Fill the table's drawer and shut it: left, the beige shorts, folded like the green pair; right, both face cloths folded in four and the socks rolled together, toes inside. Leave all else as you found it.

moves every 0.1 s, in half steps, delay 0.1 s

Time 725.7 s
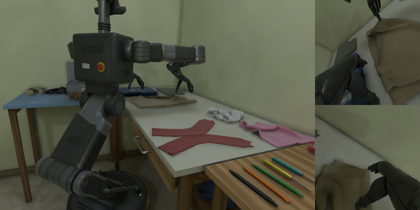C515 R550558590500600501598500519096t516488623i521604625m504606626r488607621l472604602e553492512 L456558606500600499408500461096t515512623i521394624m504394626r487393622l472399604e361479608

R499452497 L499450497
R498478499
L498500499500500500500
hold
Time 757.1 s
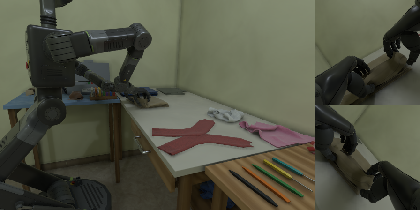C515 R476571537535591522561460569040t515519624i521573625m504574625r487572622l472574610e475475472 L461571563562579503426560470040t515482624i521426625m504427625r487426622l472426609e349523594

R501496498499500506500t500501500r500502500e514504478 L501496498496500509500t500499500l501498500
R499498497501500512500e516508474 L501498498493500515500
R502498496501500516500e520510465 L501496498489500519500
R502498496502502519500 L499496497488500521500t500497500r500504500l500503500
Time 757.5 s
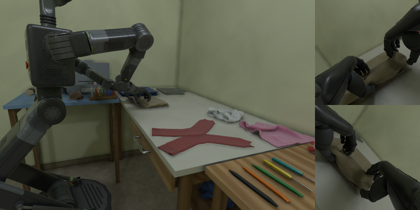C515 R476570537529593521563465569040t515520624i521574625m504574626r487575622l472577609e477476468 L461571564555583500421552468040t515481624i521426625m504425625r487425622l473423609e350520595

R500498496503502517500e517508468 L501494498488500521500t500493499i500502500m500501500r500505500l500504500
R497498497503502517500e518512466 L499496497488500521500t501489499i500505500m500502500l500504500
R498498495501502518500e519516463 L499498497488500521500t501492499r500502500
R499498493501502518500 L497498497490500522500t500497500i500502500m500502500r500502500l500503500
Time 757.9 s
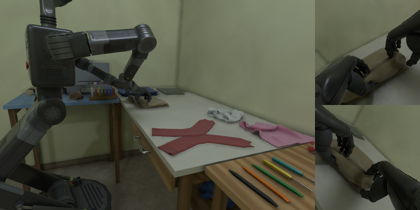C515 R475571536517596522568472567040t515520624i521574625m504574626r487575622l472577609e481478461 L460571563542590492415537463030t516473623i521429625m504427625r488430622l473427609e354512596

R496498494501500516500e511512470 L497496497492500518500i500501500m500503500r500503500l500504500
R494496495502500510500 L495496496495500511500t499502500r500503500
R491500491502502505500e509520480 L492500494498500505500r500503500
R487504490503502503500e512524479 L485506493498500504500t500502500l500501500
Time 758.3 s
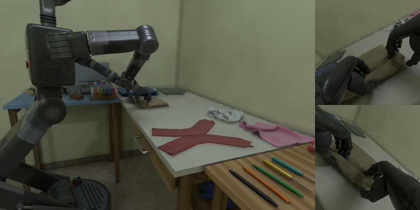C515 R474570536509597523571478567040t515520624i521574625m504574626r487575622l472577609e484480455 L459571562532594487411525462027t515472623i521430625m504430625r488433622l473431609e357506597

R487500490503502503500e508522482 L485498493499500502500t500502501l500501500
R484496491501502503500e507516485 L483498490499500502500i500499500
R481498489500502504500e504518486 L482498487499500502500
R478504486e504514491 L478502486r500501500
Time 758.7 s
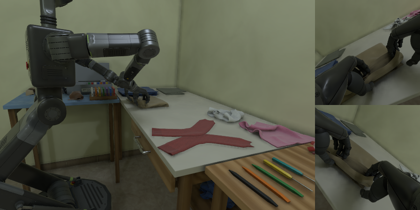C515 R471571534506597523573479566040t515520624i521574625m504574626r487575622l472577609e486484451 L456571561531594486411524462030t515475624i521430625m504430625r488434622l472432609e356506598

R478498486503500503500 L478496486499500502500
R473504481500500504500 L472504485498500504500
R473498483500502504500 L472498485
R471500482500502504500 L471500482499500502500
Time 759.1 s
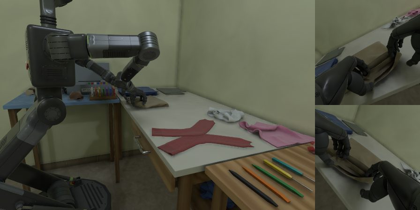C515 R466571531504597524573481565040t515520624i521574625m504574626r487575622l472577609e486487450 L451572558529594485410522461030t515475624i521430625m504430625r488435622l472432609e353506598

R469500481 L470500480499500502500t500506500i500497500m500496500r500491500l500491500
R467500481501502503500 L467500481498500504500
R465500480502502505500 L465500480e484498501
R465500480 L464500477e484500501
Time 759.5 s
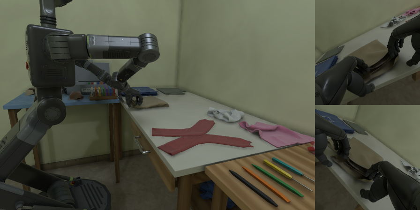C515 R460572527502597524575483564040t515520624i521574625m504574626r487575622l472577609e486488450 L444572554528595484410520461038t515480624i521427625m504427625r488427622l472424609e349508598

R469500481501500503500 L469500481499500502500r500499500
R481500489 L482500487
L495498496
hold
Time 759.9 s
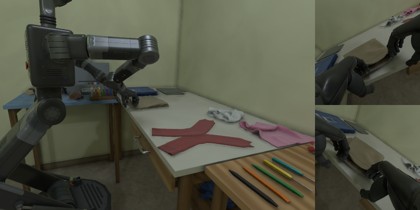C515 R455572524500597525575484564040t515520624i521574625m504574626r487575622l472577609e486490450 L439572551527595484410519461039t515481624i521427625m504426625r487426622l472423609e346508598

R499500497
hold
hold
R497498497 L501496498
hold
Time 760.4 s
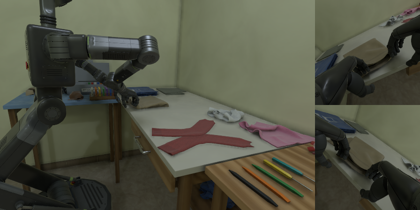C515 R455572524500597525575484564040t515520624i521574625m504574626r487575622l472577609e486490450 L439572551527595484410519461039t515481624i521427625m504426625r487425622l472423609e346508598

hold
hold
R499480497 L499478497t500505500i500495500m500495500r500495500l500495500
R499460497 L499460497t500506500i500493500m500494500r500494500l500494500
R499448497 L499448497r500495500
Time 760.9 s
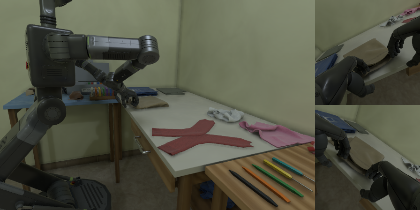C515 R455571524500597525575484564040t515520624i521574625m504574626r487575622l472577609e486490450 L440571551527595484410519461041t515482624i521425625m504425625r487424622l472422609e347507599

R501450498e499454493 L499450497502502501500
R506448496496498500500e496448489 L504452502505508504500l500499500
R510448493489494500500 L508452506508516510500
R517446486485492500500 L511452514511522514500e514432502
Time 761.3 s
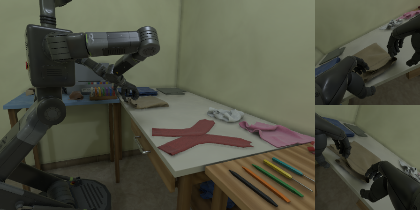C515 R455561524500597524575485564040t515520624i521574625m504574626r487575622l472577609e486481448 L440561552526595484409518463051t515486624i521420625m504420625r487420622l472417609e346501600

R528446477485492500500 L515452520513522515500e515432500
R540444470487492499500 L521452527514522513500e517432497
R547444464487490499500 L525452533512522512500
R554444459486490498500 L529452542512520512500
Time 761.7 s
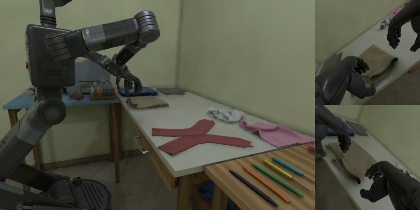C515 R461550520499599514571491570040t515520624i521574625m504574626r487575622l472577609e485468439 L443552556514599490403511479052t515487624i521420625m504420625r487419622l472417609e349487600

R561442453486492498500e490474410 L531452547512520512500
R567444449487492500500e489488403 L534456551511522514500
R568446447487492500500e490504405 L536458551512520512500
R544464465e493508442 L523472532507514508500
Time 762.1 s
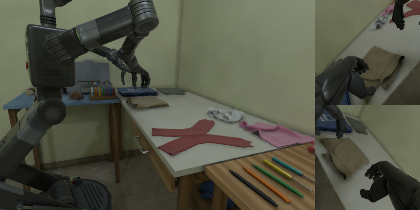C515 R473539510499600504567498575040t515520624i521574625m504574626r487575622l472577609e483461421 L449543567504600496400503495052t515487624i521420625m504420625r487419622l472417609e353476598

Re499508478
R498496499
L496498500
hold
